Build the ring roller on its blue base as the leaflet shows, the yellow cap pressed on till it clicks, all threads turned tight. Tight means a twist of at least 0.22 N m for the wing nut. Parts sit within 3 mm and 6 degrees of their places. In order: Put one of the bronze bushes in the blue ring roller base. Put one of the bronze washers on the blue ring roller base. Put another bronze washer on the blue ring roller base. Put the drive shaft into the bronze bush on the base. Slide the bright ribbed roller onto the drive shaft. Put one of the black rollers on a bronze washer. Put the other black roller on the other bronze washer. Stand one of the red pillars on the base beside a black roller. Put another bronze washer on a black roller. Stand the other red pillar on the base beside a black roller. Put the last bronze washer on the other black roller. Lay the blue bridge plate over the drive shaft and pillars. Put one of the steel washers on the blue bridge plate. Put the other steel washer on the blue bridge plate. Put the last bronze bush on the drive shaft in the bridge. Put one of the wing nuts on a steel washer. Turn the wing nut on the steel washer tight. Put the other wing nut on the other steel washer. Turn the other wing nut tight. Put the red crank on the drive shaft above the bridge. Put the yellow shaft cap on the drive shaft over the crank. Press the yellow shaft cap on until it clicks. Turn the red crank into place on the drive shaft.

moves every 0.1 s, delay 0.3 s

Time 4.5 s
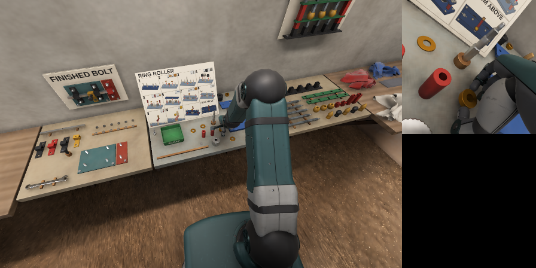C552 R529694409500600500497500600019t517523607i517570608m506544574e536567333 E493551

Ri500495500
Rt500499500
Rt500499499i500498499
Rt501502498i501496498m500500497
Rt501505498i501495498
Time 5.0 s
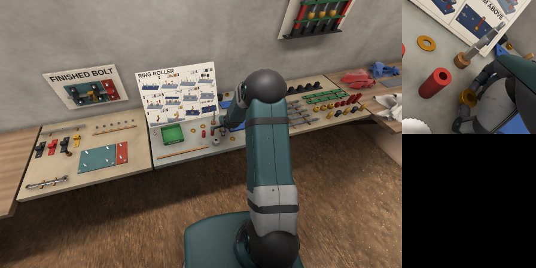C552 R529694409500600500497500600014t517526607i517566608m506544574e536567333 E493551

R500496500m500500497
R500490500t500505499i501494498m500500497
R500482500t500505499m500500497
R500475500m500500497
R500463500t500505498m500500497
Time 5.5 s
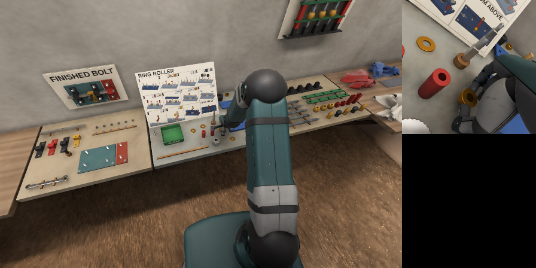C552 R529692409500600500497500600013t518527606i518565607m506544570e536566332 E493551

R503454501500501500500
R515456505500503500500m500500497
R529467511500506500500
R541484516500508500500m500500497
R548498518500509500500
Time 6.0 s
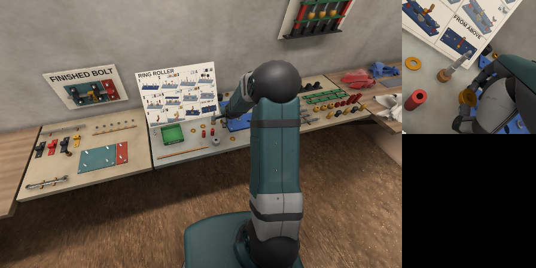C552 R532673410500600500499500600012t518528606i518565608m506544566e537555323 E493551

R550509518500509500500
R550514518500509500500m500501499
R549519517500508500500
R546522516500507499500
R533528511501505499500
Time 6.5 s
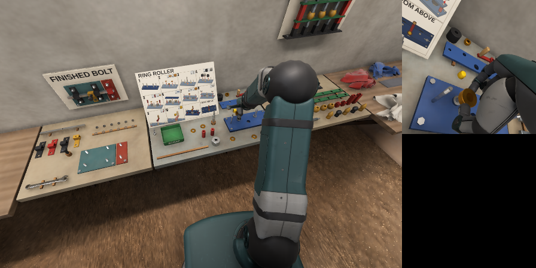C552 R555672419500600500514500599012t518528606i518565608m506544563e546559326 E493551

R519532506501503500500
R508526502
R504517500
hold
R500502500
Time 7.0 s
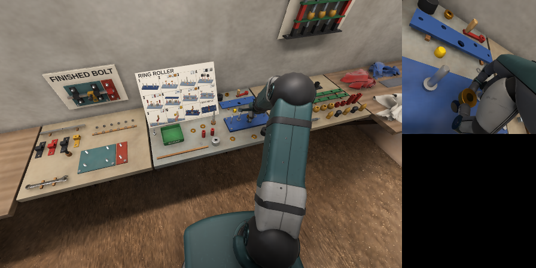C552 R570686424500600500522500597012t518528606i518565608m506545563e553571334 E493551

hold
R500500500500500500500
hold
R500503499501501500500
R500506499
R501508499
R501508500
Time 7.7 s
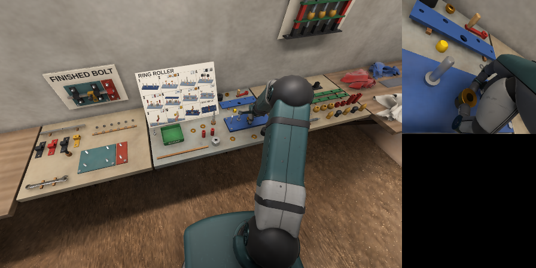C552 R570689424500600501523499597012t518528606i518565608m506545563e554572335 E493551

R500506500
hold
hold
Rt500503499i501495498
Rt500501499i500498499
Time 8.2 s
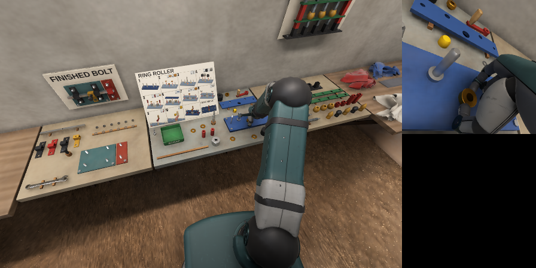C552 R570692424500600501523499597012t518528606i518565608m506545563e554574336 E493551

Rt500499500i500501500
Rt500496501i500503500
Rt499495500i499505500
hold
Rt499497500
Rt500499500i500501500
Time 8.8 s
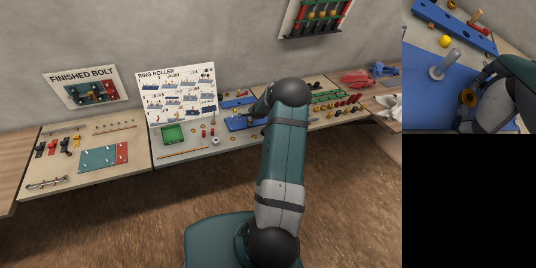C552 R570692424500600501523499597016t518525607i518567608m506545563e554574336 E493551

R500499500
R500497500t500501500
R500493500500501501500i500501500m500499503
R498488498m500499507
R495485494501501501500t500499500i500501500m500498507
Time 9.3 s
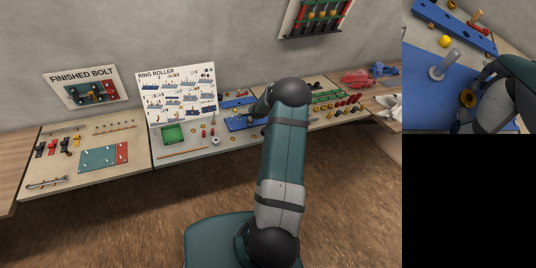C552 R570691424500600501523499597021t517522607i517571608m506545563e554574336 E493551

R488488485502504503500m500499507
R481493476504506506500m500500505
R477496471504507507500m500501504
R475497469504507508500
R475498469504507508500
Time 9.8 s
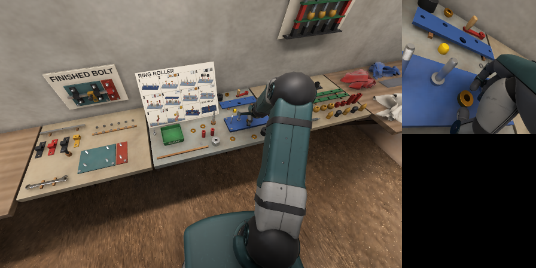C552 R564686416494600506530497595021t517522607i517572608m506543572e552567332 E493551

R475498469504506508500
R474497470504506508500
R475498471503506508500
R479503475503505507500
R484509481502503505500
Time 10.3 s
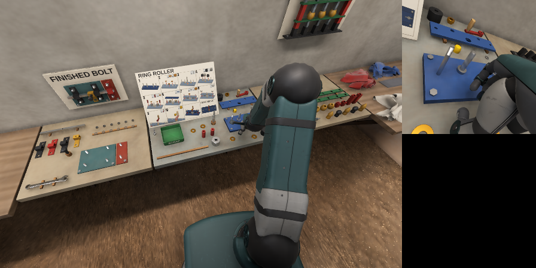C552 R552684402482597514541494591021t517522607i517572608m506544574e547558325 E493551

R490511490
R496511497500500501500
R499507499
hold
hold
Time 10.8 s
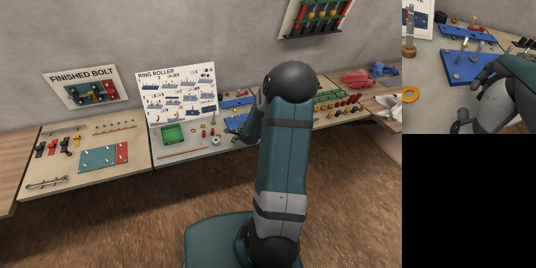C552 R545688394475595519546494589021t517522607i517572608m506544574e544558326 E493551

hold
R500488501
R500476501
R500470500
R500474499
R500484500
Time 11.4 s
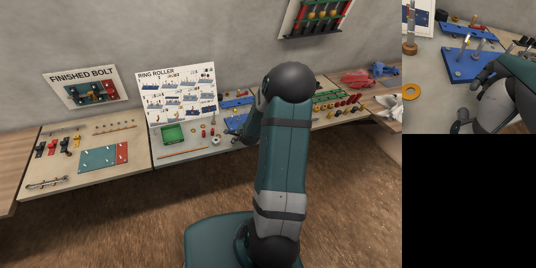C552 R545685394475595519546494589021t517522607i517572608m506544574e544555322 E493551

hold
hold
hold
B500500499
B500500494
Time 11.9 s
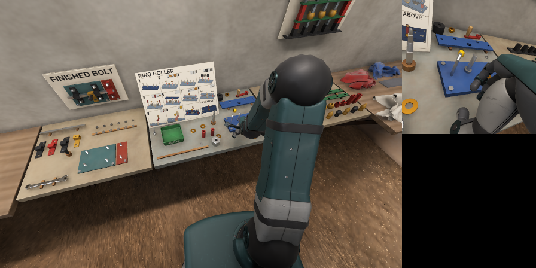C552 R545676394475595519546495589021t517522607i517572608m506544574e543550317 E493551

B501500488
B502500481
B502500475
R501500500 B502500468
B503500462
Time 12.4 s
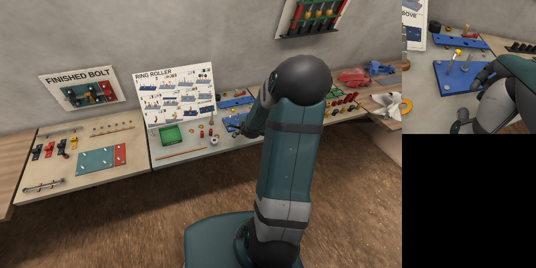C552 R545676394475595519546495589021t517522607i517572608m506544574e543551317 E493551

B504500457
B504500452
R500500500500501501500 B504500447
B504500441
R501500500500500500500 B505500436
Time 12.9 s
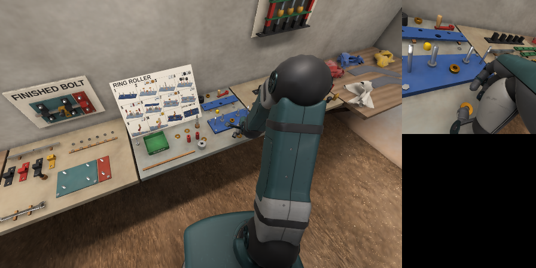C552 R545676394475595519546495589021t517522607i517572608m506544574e542551317 E493551

B506500432
B506500428
B506500425
B506500422
B506499419
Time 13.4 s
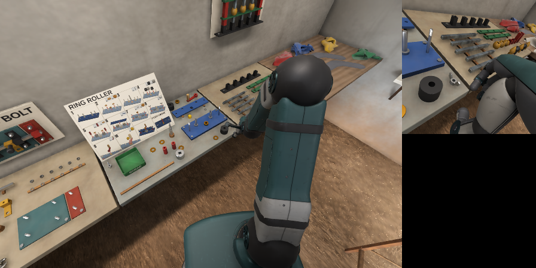C552 R545676394475595519546495589021t517522607i517572608m506544574e542551317 E493551

R501500500 B507499416
B507499415
B507499414
B507499413
B507499412
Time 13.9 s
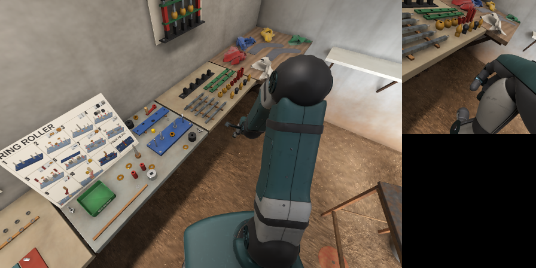C552 R545676394475595519546495589021t517522607i517572608m506544574e544551317 E493551

B507499413
B507499413
B507499415
B506499416
B506499419
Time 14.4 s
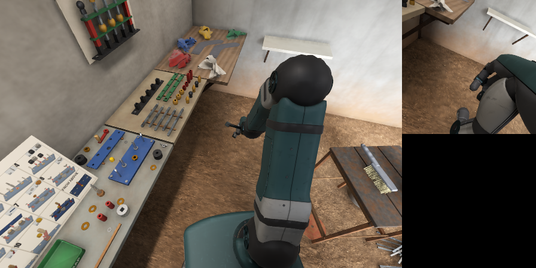C552 R545676394475595519546495589021t517522607i517572608m506544574e544551317 E493551

B506499421
B506499424
B506499428
B505499431
R500500500 B505499436
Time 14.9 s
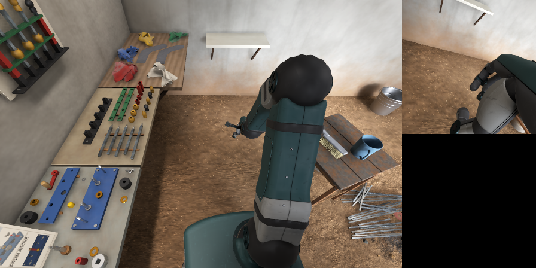C552 R545676394475595519546495589021t517522607i517572608m506544574e544551317 E493551

B505499440
B504499445
R500500500 B504499449
B503499455
B503500461
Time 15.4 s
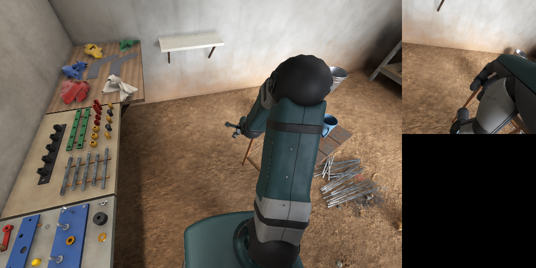C552 R545676394475595519546495589021t517522607i517572608m506544574e544551317 E493551

B502500467
B502500473
R500500500 B501500479
R499500500 B501500485
B501500491
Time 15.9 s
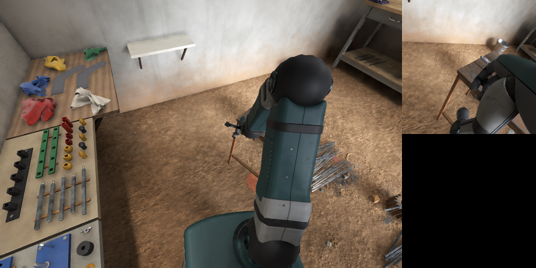C552 R545676394475595519546495589021t517522607i517572608m506544574e543551317 E493551

B501500499
B503500508
B506500518
B510500528
R499500500 B514500538
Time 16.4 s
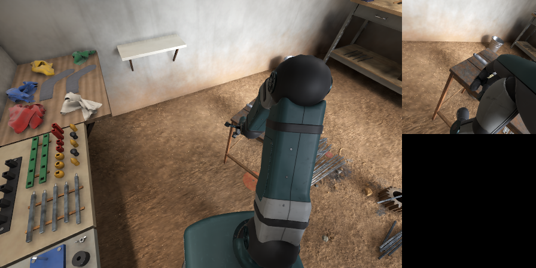C552 R545676394475595519546495589021t517522607i517572608m506544574e543551317 E493551

R499500500 B518500547
B521501555
R499500501 B524501563
R499500500 B527501569
B529502575
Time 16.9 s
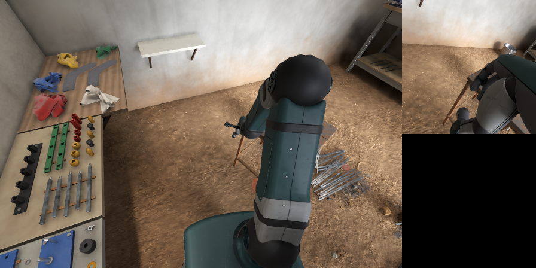C552 R544676394475595519546495589021t517522607i517572608m506544574e543551317 E493551

B530502581
R499500500 B531503584
B533503586
B534503586
B533503585
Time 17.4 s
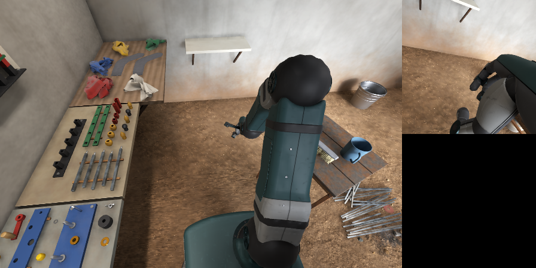C552 R544676394474595519546495589021t517522607i517572608m506544574e543551317 E493551

B532503585
B532503582
B531503577
B529503572
B527502567
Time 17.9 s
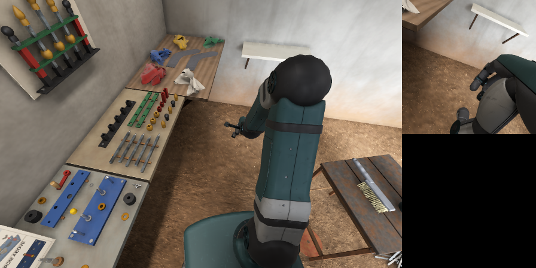C552 R544676394474595519546495589021t517522607i517572608m506544574e545551315 E493551

B524502559
B521502552
B518502544
R500499499 B514501535
R501500500 B511501526
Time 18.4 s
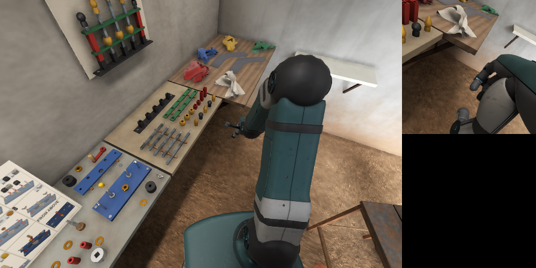C552 R544676394474595519546495589021t517522607i517572608m506544574e544551316 E493551

B507501517
R501500500 B503501508
hold
hold
hold
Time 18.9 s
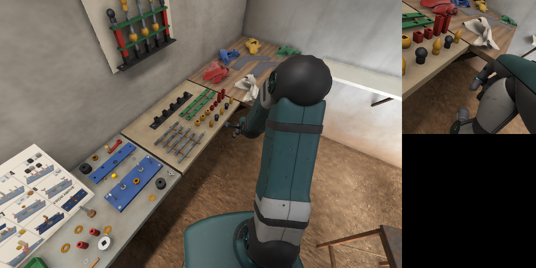C552 R545676394475595519546495589021t517522607i517572608m506544574e544551317 E493551

hold
hold
hold
E511500
E535499
E567498
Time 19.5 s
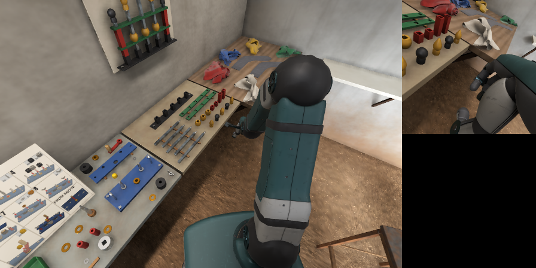C552 R545676394475595519546495589021t517522607i517572608m506544574e543551317 E493551

E600497
E627496
E645495
E653495
E650495
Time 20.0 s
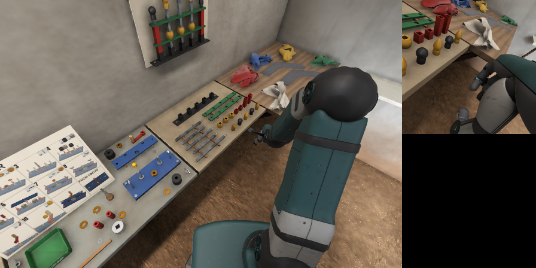C552 R600677366483595527575495566021t517522607i517572608m506544574e571551295 E514551

E636496
E611497
E578498
hold
hold
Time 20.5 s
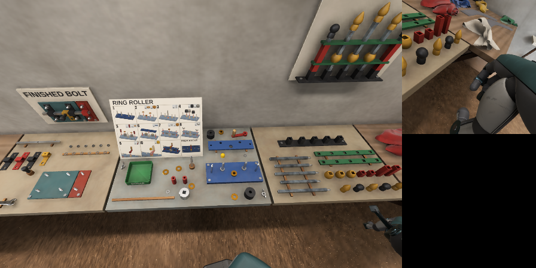C550 R666677259506595531600495497021t517522607i517572608m506544574e596551227 E557549

hold
hold
hold
hold
hold
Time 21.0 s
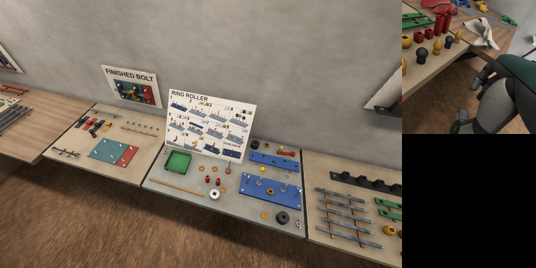C550 R668677233511595530598495482021t517522607i517572608m506544574e594551212 E566549

R498486501
R495472505500499500500
R484464514499496500500
R473466524499492500500
R464478532499490500500
R459492537499488500500
R458502539499487501500
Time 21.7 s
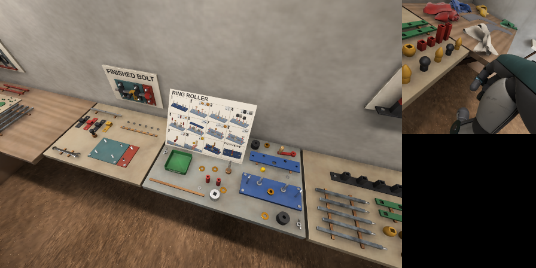C550 R664666237509595530599494486021t517522607i517572608m506544574e581543212 E566549

R457506541499486501500
R457507541499485500500
R456507541500485500500
R456507541500485500500
R456508542499484500500
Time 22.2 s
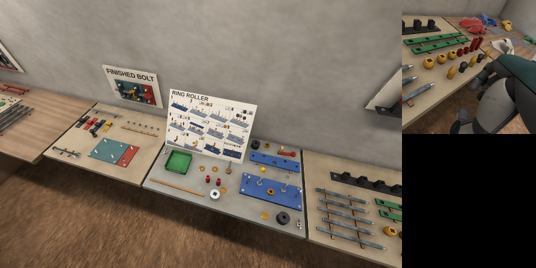C550 R640664258502596529599494512021t517522607i517572608m506544574e572540216 E566549

R455508542499483500500
R454508541499483500500
R453507539500484500500
R452507538500484500500
R451508537500483500500
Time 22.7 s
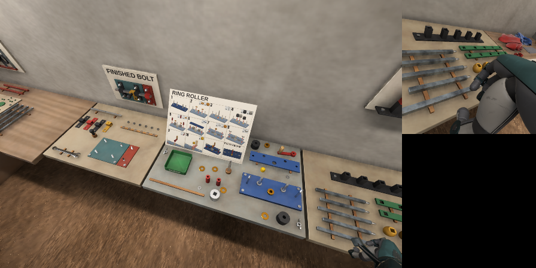C550 R620667276495596526592494538021t517522607i517572608m506544574e567540224 E566549

R450508536499483500500
R448507534499483500500
R447507532500483500500
R447507531500484500500
R446508530500484500500
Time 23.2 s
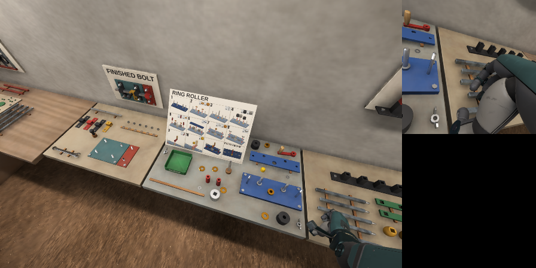C550 R596671294488597522577495564021t517522607i517572608m506544574e562542234 E566549

R445508529500484500500
R445507528500484500500
R445508528500484500500
R445508528500484499500
R445508527500485499500
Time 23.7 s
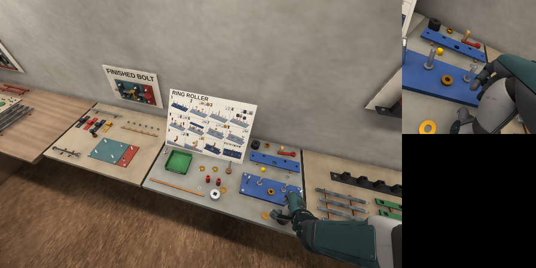C550 R569675309483597517555495583021t517522607i517572608m506544574e554545243 E566549

R445507527500486500500
R445507527500486500500
R446510526500487500500
R455517522500490500500
R466523516500492500500
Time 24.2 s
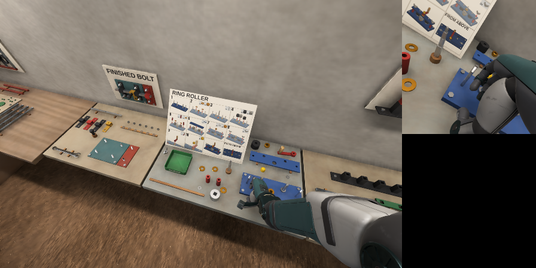C550 R542678324481598511530495595021t517522607i517572608m506544574e544550253 E566549

R481521508
R492515502
R498508500
hold
hold
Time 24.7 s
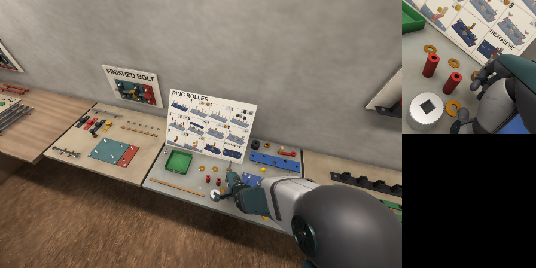C550 R526687332481598508517495598021t517522607i517572608m506544574e538558262 E566549

hold
hold
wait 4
R499509501
R498517501500499500500
R498519501
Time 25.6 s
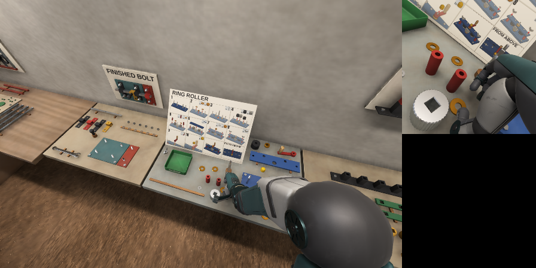C550 R525689332480598509517495598021t517522607i517572608m506544574e537559263 E566549

R499514500
R500508499
hold
Rt500505500i500495500
hold
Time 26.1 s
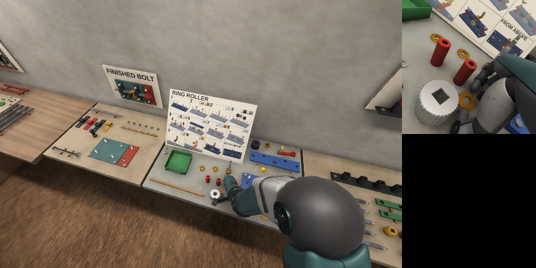C550 R524696332480598508516495599021t517522606i517572608m506544574e537564268 E566549

Ri501495500
Ri501495500
Ri501495500
Rt500499501i500499500
Rt499500500i500498499m500500499
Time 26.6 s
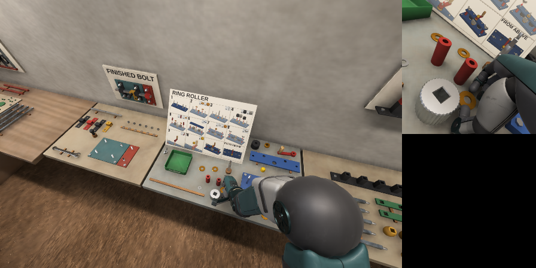C550 R525696332480598508516495599014t517526606i518566608m506544574e537564268 E566549

Rt499502499i500497498m500500497
R500500500
R500497500t500503499i501495498m500500497
R500491500m500500497
R501483500t500502499i501496498m500500497
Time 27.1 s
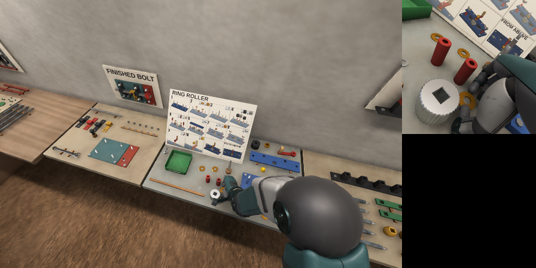C550 R524696332480598508516495599014t517526606i517566608m506544571e537564268 E566549

R502475500t499501499i500496499m500500497
R507465501500501500500
R514458502500503500500
R528462504500506500500
R541471506500509500500
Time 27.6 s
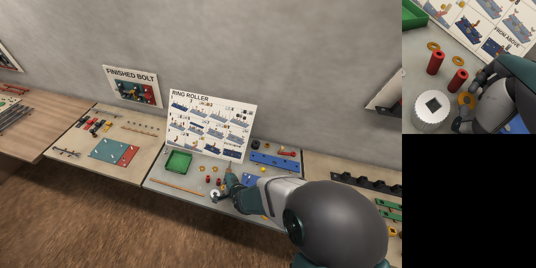C550 R526685333481598509517494598014t517526607i517566608m506544567e538557261 E566549

R549480508500511500500
R552485508500511500500
R553489508499511500500
R552492508500510500500
R544502506500508499500
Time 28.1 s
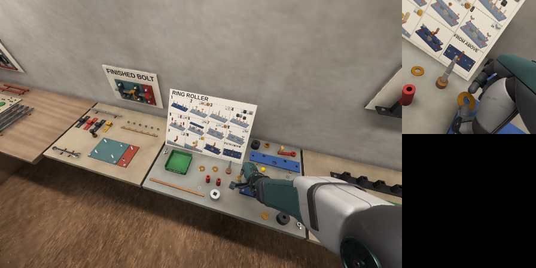C550 R549670336482598512534495594014t517526607i517566609m506544567e546549252 E566549

R533512503500506499500
R518516502t500502499i501496498
R507513501t500501499m500500501
R502507499
hold
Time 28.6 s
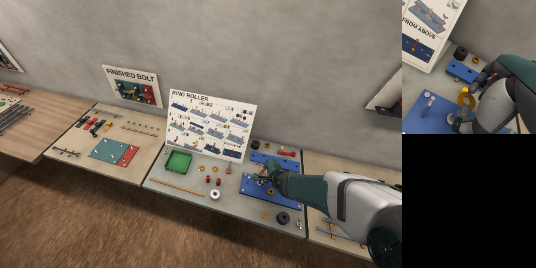C550 R565673338484598514544495590014t517526607i517566609m506544567e554552254 E566549

hold
hold
R501503501500501500500
R502506501
R501508500
R500509500
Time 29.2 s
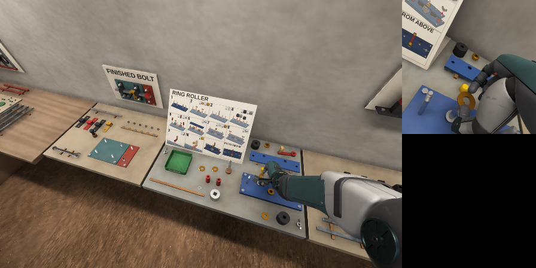C550 R566675339484598514544495589014t518526607i518565608m506544568e554553256 E566549

R500513500500500500500
R500516500
R500517500
R500517500
R500517500
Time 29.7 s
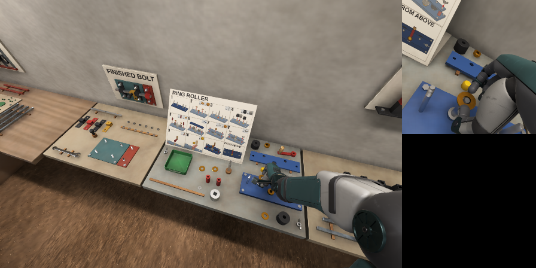C550 R566681339484598514545495589014t518525607i518565608m506544568e555557260 E566549

R500516500
R500512500
R500507500
hold
hold
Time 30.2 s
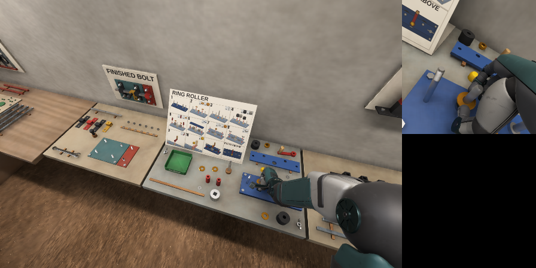C550 R566689338484598514545495589014t517525607i518565608m506544568e556562265 E566549

hold
Ri500499500
Rt500499500i500499500
Rt500498500i500502500
Rt500495500i500505500
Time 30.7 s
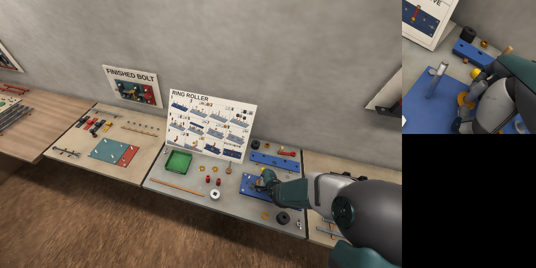C550 R566691339484598514545495589014t517525607i518565608m506544568e556563265 E566549

Rt499496500i499507500m500500501
Rt499498500m500500504
Rm500500505
hold
R500498500m500500503
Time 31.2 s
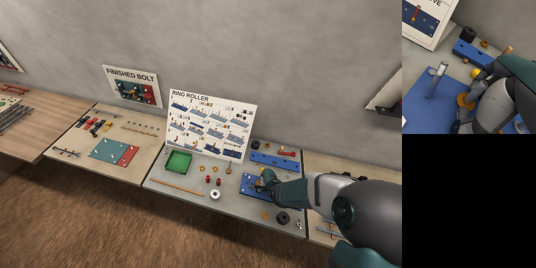C550 R566691339484598514545495589021t517521607i517571608m506544569e556563265 E566549

R500495500
R502490499
R506486498500501500500
R512487490499501499500
R519492479499502498500
